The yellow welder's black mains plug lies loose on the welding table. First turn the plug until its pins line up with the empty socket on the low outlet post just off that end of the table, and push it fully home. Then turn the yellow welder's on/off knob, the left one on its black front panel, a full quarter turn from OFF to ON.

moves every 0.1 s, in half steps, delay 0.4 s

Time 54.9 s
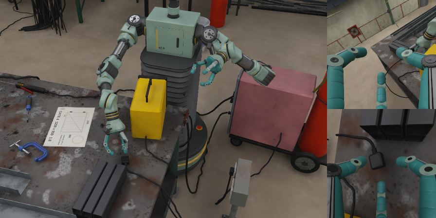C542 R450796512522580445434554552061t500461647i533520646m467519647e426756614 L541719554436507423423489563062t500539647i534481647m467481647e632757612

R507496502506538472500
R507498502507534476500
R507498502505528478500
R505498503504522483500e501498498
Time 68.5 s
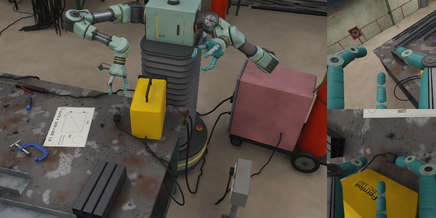C542 R437770588483583448539555574060t500462647i533519646m467519647e385696642 L541696554436507423423490563062t500539647i534481647m467481647e632735611

hold
hold
hold
hold
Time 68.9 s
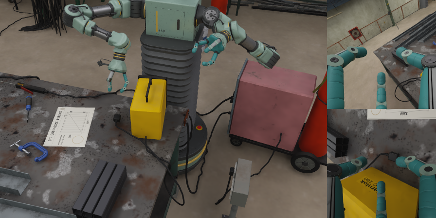C542 R437765588483584448539554574060t500462647i533519646m467519647e385691642 L541692554436507423423490563062t500539647i534481647m467481647e632730612

R484480504500500502500t500499500i501500500m499501500 L485510489506504501500
R467462502501500504500 L467524473515508501500
R445436503501502506500 L437546453526514498500
R429418505501502506500 L417560444532518496500
R416400512501500506500 L391572442537522493500
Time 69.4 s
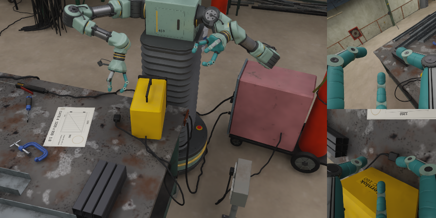C542 R437765588483583448539555574060t500462647i533519646m467519647e385691642 L541692554436507423423489563062t500539647i534481647m467481647e632730612

R410388519503498503500 L377580449537526491500
R410380530502494501500e458454623 L363582461536530489500
R415376539500492498500e462462633 L356580475536532485500
R421376548497488497500e465476638 L352578490533534484500
